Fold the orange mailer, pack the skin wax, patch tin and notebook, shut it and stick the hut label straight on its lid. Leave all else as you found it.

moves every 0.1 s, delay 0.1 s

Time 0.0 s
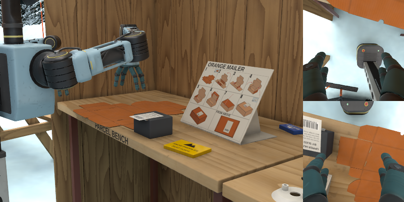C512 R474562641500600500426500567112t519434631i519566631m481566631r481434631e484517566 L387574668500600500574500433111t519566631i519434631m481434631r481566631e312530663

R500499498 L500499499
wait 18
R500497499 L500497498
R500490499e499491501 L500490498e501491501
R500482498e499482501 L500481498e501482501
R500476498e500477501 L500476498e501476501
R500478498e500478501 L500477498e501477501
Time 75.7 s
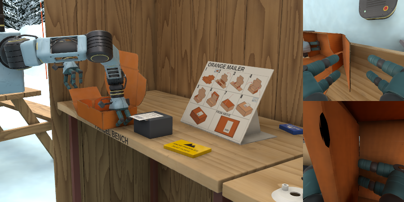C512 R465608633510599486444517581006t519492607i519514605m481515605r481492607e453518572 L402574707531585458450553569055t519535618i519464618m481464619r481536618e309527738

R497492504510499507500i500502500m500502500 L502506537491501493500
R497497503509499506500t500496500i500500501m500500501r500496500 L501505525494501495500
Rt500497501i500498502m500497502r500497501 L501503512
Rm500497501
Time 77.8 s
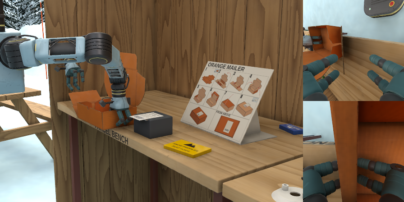C512 R464607634502600497442503582007t519488609i519512609m481512609r481488609e453519566 L402577721536577448455563563059t519538620i519463619m481463620r481537619e306530737

Rt500505495i500492494m500492494r500508494 L503546494
Rt500510491i500485487m500485487r500515487 L508541488e512511500
Rt500513488i500481482m500481481r500520481 L514530481
Ri500483483m500483483r500519482 L517508476504499503500
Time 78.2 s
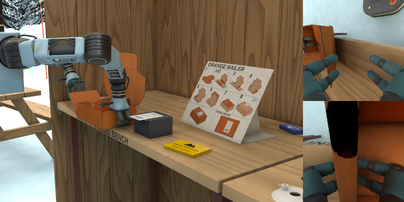C512 R464607634502600498442503582003t519490608i519509607m481509608r481490608e453520567 L404591718537577447456564563059t519538620i519463619m481463620r481537619e309534737

L519488473507499505500
Rt500512490 L519474472510499507500
L521470470511500507500
L523474468512500508500
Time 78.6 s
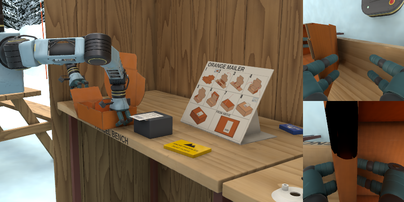C512 R464607634502600498442503582002t519490607i519509607m481509607r481490608e453520567 L409588710533582453452557567058t519538620i519463619m481463620r481537619e315533738

L525480465511500508500
L526487463507500505500e541491495
L526493462501500500500e534496494
L525499463495500496500e526502494
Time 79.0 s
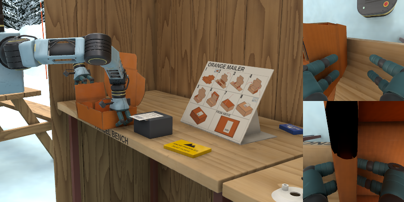C512 R464607634502600498442503582002t519490607i519509607m481509607r481490608e453520567 L417582699526589463448546572058t519538620i519463619m481463620r481537619e327529737

L525503464492500494500
L525508464491500494500
L524513465492500494500
L522520469498500498500
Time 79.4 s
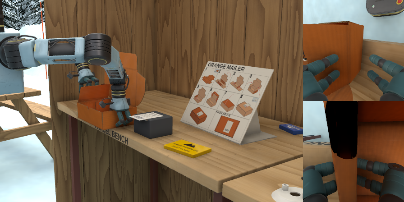C512 R464607634502600498442503582002t519490607i519509607m481509607r481490608e453520567 L426583687531584456451554569057t519538620i519464619m481464619r481537619e335531735

L518525473504500503500i500497501
L512526482512500508500
L506524490515500511500i500497501m500498501e533491485
L503515497513500508500
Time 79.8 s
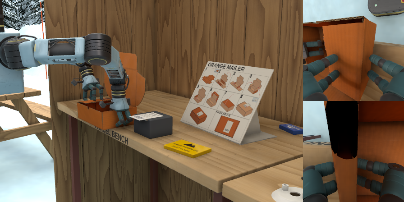C512 R464607634502600498442503582002t519490607i519509607m481509607r481490608e453520567 L431591679528587460449549571058t519538620i519463620m481463619r481537619e345534731

L501508499508500505500
hold
hold
hold
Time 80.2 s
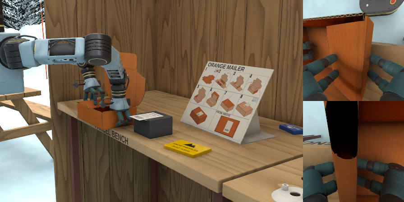C512 R464607634502600498442503582002t519490607i519509607m481509607r481490608e453520567 L431594679523592468447539575059t519538620i519462620m481462620r481537619e350531729

L501504500505500503500t500492494r500491493
L501507500510500507500t500488490i500501500r500488490
L501511500514500510500t500489491r500489491
L500512500516500511500t500497499i500502500m500502500r500500501
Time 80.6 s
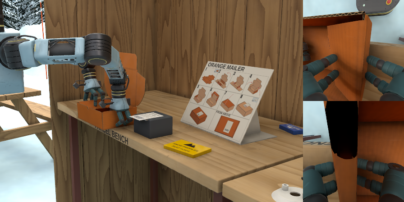C512 R464607634502600498442503582002t519490607i519509607m481509607r481490608e453520567 L431595679519595473445533577050t519529613i519462620m481462620r481529613e352531728

L500512500516500511500i500509498m500509498r500498501
L499511500516500511500t500501503r500498502
L499510502514500509500t500497499i500509496m500510496r500494497
L498508502511500507500i500504497m500505497
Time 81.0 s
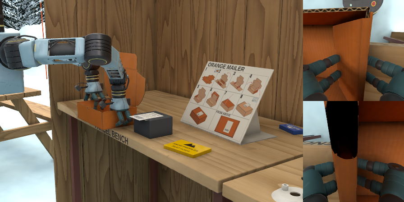C512 R464607634502600498442503582002t519490607i519509607m481509607r481490608e453520567 L431599680507599490443512581043t519528614i519469618m481468618r481527613e360529722

L498506503508500505500t500497497i500503498m500503498
L498505503505500504500i500503499m500503499r500496499
L498503503t500497498i500506497m500506497r500496498
L498503503t500497498i500507495m500508495r500495497
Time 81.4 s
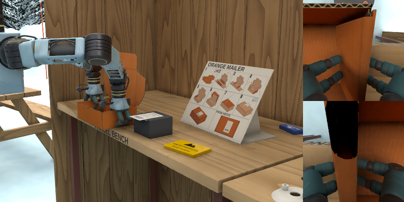C512 R464607634502600498442503582002t519490607i519509607m481509607r481490608e453520567 L430600681501600499442502582036t519525611i519472615m481472616r481523611e365528718

L498502503501500501500t500496497i500509493m500509493r500495496
Lt500495496i500509492m500510492r500493495
Lt500495497i500508494m500508493r500493496
Lt500493497i500508494m500508493r500490496
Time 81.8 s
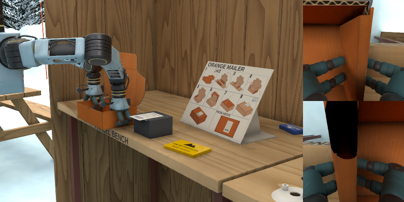C512 R464607634502600498442503582002t519490607i519509607m481509607r481490608e453520567 L429601682500600500442500582024t519520607i519479609m481479610r481519607e365528718

Lt500494498m500507495
Lt500494498i500506497m500506497r500491496
Li500507497m500506497r500491496
L500499499t500495497i500507496m500507496r500491495
L500499500t500494497i500508495m500508496r500490494
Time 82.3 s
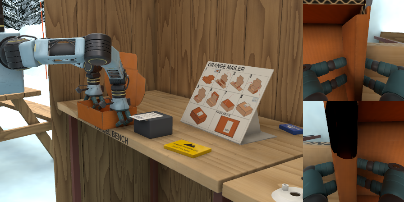C512 R464607634502600498442503582002t519490607i519509607m481509607r481490608e453520566 L429601682500600500442500582018t519516607i519482607m481482607r481516607e365528718

L499500501
L499500502t500494496i500509495m500509495r500489493
L499501502t500494496
L498502502i500510494m500510495r500489492
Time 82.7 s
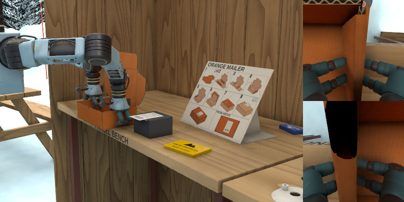C512 R464607634502600498442503582002t519490607i519509607m481509607r481490608e453520566 L429601683500600500442500582016t519515607i519482607m481482607r481515607e364528719

L498502502t500494495m500510494
L498502502t500493495i500511493m500511494r500488491
Li500512493
L499501502t500493495i500512492m500512493r500487490
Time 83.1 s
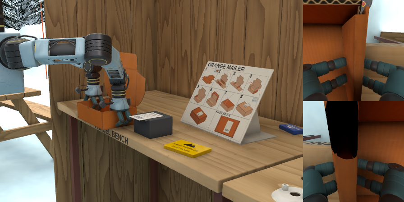C512 R464607634502600498442503582002t519490607i519509607m481509607r481490608e453520567 L429601683500600500442500582016t519514606i519482607m481482607r481514607e364528719

Lr500487489
Lt500493494i500513491m500513492
Lt500492494i500514491r500486488
Lm500514492
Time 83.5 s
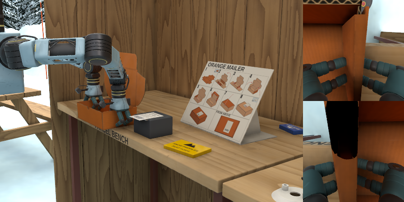C512 R464607634502600498442503582002t519490607i519509607m481509607r481490608e453520567 L429602683500600500442500582015t519514606i519482607m481482607r481514607e364528719

Lt500492493i500514490m500514491r500485487
Lt500492493i500514491m500513492
Li500511493m500511494
Lt500490492i500511495m500511496r500485488
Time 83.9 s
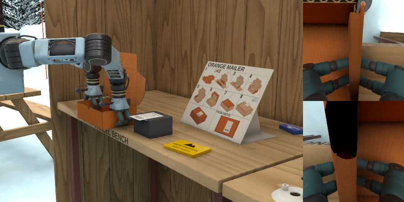C512 R464607634502600498442503582002t519490607i519509607m481509607r481490608e453520567 L428602684500600500442500581005t519510605i519489604m481489604r481509604e364528719

Lt500490492i500511495
Lt500490492i500512494m500511495r500484487
Li500513492m500512493
Lm500513492r500484485
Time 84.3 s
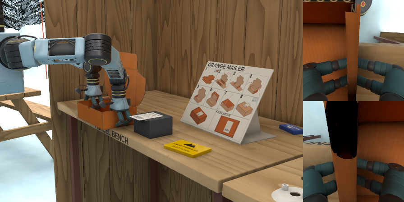C512 R464607634502600498442503582002t519490607i519509607m481509607r481490608e453520566 L428602684500600500442500581003t519509605i519490605m481489606r481508605e363528719

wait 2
L500502499502500501500t500491492i500511493m500511494r500485486
L500505500503500502500t500493494i500507497m500507498r500488490
L500510500505500504500t500496497i500502501m500502501r500492494
L500515500505501504500t500497497i500500501m500500502r500494495
L500519500505501504500t500498498i500499502m500499502r500495496
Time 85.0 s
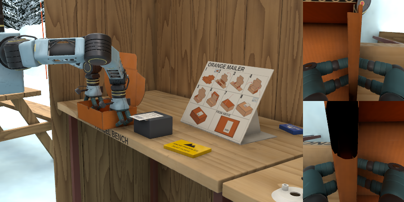C512 R464607634502600498442503582002t519490607i519509607m481509607r481490608e453520567 L428602684499600502442498581003t519509605i519489606m481489607r481509605e364528718

L500521500t500501501i500501499m500502498r500499501
L500521499t500501502i500501499m500502498r500500504e506505493
L500518499i500501499m500501498r500501504e504504495
L500512499500500501500t500501501i500499501m500499501r500499502e502503497
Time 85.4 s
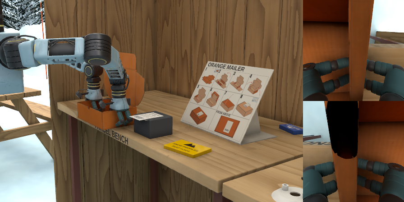C512 R464607634502600498442503582002t519490607i519509607m481509607r481490608e453520567 L428607684496600506442493581006t519510606i519488606m481488606r481509604e366530716

Lt500501501m500499501r500500502
hold
hold
R500504498 L499505500t500499500i500501500r500498500
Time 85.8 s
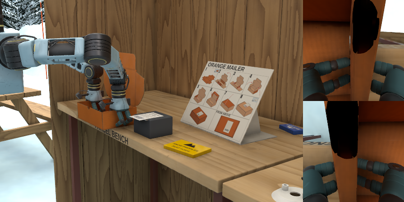C512 R464607634502600498442503582002t519490607i519509607m481509607r481490608e453520567 L428607684496600506442493581008t519511607i519487607m481487607r481510607e367530716

R500501499 L499502501r500498500
R498500505e500496506 L498501506
R497500513 L496501513m500501500
R494500526500499500500 L493502525500499500500
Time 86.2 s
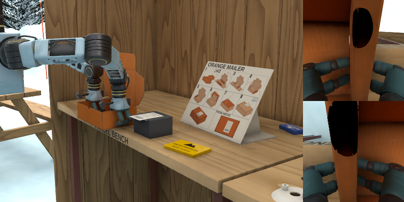C512 R464607634502600497442503582002t519490607i519509607m481509608r481490608e453520567 L428607684496600506442493581007t519511607i519487607m481487607r481510607e366530716

R492500537 L489502536
R489500544500498500500 L487502543500498500500e482496517
R489500547500498500500 L486502545
R489500546500498500500 L487502544
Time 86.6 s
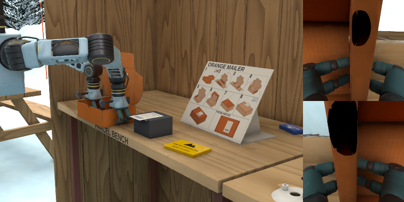C512 R462607644502600497442503581003t519490608i519509607m481509608r481490608e453520576 L426607694496600506441493581007t519511607i519487607m481487607r481510607e361529721

R490500544 L487502542500499501500
R491500537 L489502536
R493501529500499500500 L491502529500499500500
R495502518 L495504517
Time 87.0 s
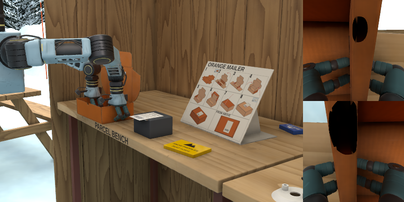C512 R459607658502600497440504580002t519490608i519509607m481509608r481490608e451521590 L422607707495600506440493580007t519511607i519487607m481487607r481510607e355528726

R497504508 L497506508
R499505502
hold
hold
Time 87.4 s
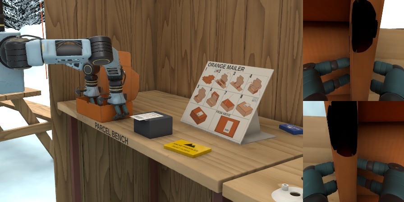C512 R458607662502600498440503580002t519490608i519509607m481509607r481490608e450523594 L421607712496600506440493580007t519511607i519487607m481487607r481510607e353528728

L499506501500500501500
hold
hold
hold
Rt500507495i500491492m500491492r500510492 Li500501500r500499500
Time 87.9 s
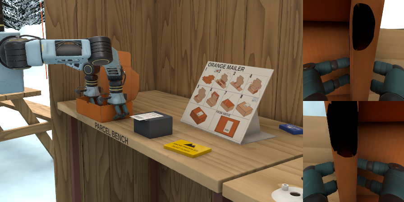C512 R458607662502600498440503580003t519490608i519509607m481509608r481490608e450523594 L421607712496600506440493580007t519511607i519487607m481487607r481510607e353529727

R499505501t500501500i500501500m500501500r500501500 L499507501i500501500m500501500r500500501
R499506501t500498500i500502500m500502500r500498500 Lt500502500i500498500m500498500r500502500
R499505501t500496500i500504500m500504500r500496500 L499506501t500505500i500495500m500495500r500505500
R499501500t500490499i500511500m500511500r500490499 L499501501t500513501i500489501m500489501r500513500
R500494500t500482504i500518504m500518504r500482503 L499495501t500515504i500484506m500484506r500517504
R500485500t500485504i500514504m500515504 L499486501t500512505i500490505m500490505
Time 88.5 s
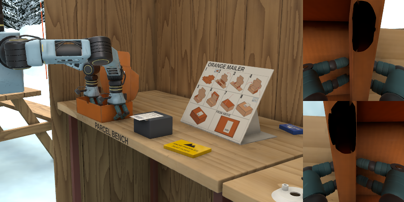C512 R458607662502600498440503580013t519484608i519514608m481514608r481485609e450523594 L421607712496600506440493580017t519516608i519483608m481482608r481515608e353529727

R500478499t500493503m500509503r500492503 L499479500i500494503
R498480498t500499501i500504502 L498480499i500498501m500498501r500503502
Rm500501501r500499501
hold
